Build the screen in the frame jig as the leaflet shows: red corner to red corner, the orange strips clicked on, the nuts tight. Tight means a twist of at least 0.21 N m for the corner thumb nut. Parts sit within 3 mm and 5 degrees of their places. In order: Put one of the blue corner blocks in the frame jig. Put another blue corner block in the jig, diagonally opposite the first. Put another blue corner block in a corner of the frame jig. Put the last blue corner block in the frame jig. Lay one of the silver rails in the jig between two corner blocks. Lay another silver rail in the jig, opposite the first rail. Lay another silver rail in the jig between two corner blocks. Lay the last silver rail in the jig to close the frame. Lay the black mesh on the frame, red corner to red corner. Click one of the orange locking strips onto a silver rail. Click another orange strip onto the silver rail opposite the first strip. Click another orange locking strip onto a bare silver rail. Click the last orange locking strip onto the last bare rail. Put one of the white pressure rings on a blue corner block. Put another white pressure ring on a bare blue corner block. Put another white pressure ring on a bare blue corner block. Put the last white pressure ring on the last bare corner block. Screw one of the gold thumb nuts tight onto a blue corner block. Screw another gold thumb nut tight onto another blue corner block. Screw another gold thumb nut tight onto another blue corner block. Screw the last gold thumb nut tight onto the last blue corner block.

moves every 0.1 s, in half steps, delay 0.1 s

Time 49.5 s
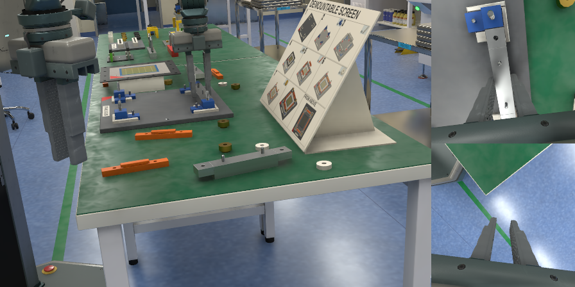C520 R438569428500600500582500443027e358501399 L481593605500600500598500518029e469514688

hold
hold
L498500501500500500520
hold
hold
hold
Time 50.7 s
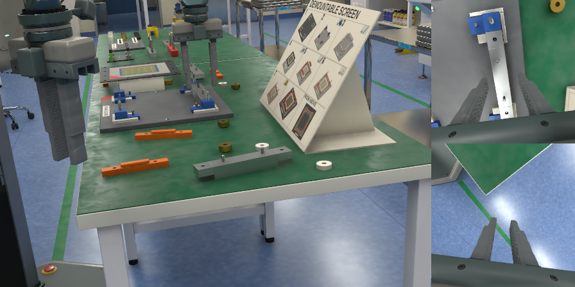C520 R438569428500600500582500443027e358501399 L482584606500600500598500518058e468510689

L628468581
L642488591
L646496595
L647498597
L649500596e510496489
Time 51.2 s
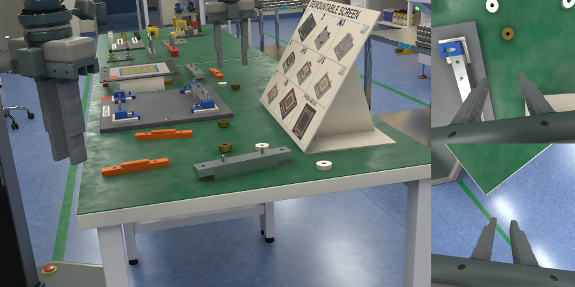C520 R438569428500600500582500443027e358502399 L510576623499600500598501518058e464506694

L648500595
L648500595
L648500595
L644506592
L635516587
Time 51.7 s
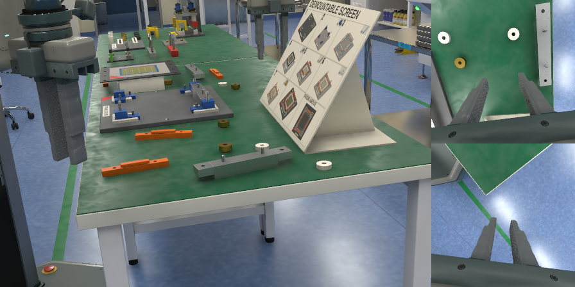C520 R438569428500600500582500443027e358501399 L537576639499600500598501518058e468505690

L607530569
L568548546
L532548522
L511534510
hold
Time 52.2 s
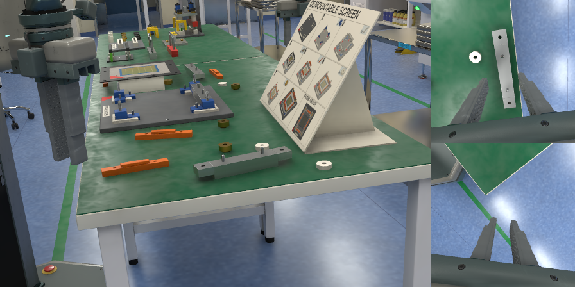C520 R438569428500600500582500443027e358501399 L557583652499600500598501518058e476509679

hold
hold
hold
L500522500
L498544501
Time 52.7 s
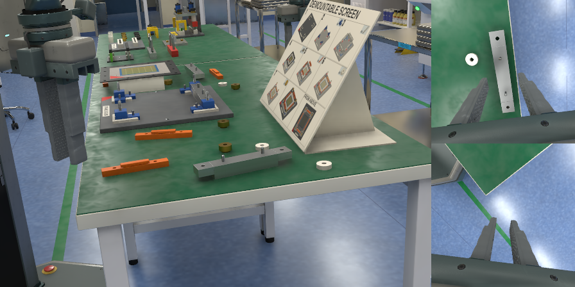C520 R438569428500600500582500443027e358501399 L557585652500600500598500518058e476510679

L498562501
L498562501
L498544501
hold
L497506499499500498500
